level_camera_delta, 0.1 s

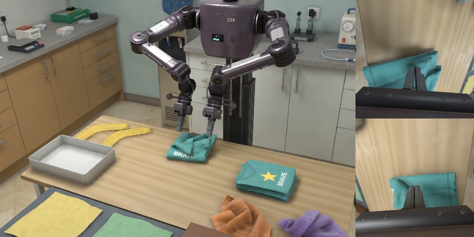R -42 910 1580, -23 87 -44, 40 49 77, 0. L 96 908 1520, -23 87 -44, -40 -50 -77, 3. Base. Camera 985, -2 47 88, 100 5 0

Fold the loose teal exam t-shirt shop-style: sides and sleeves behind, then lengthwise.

R500500500500500500505 L500500500500500500501 B502500500
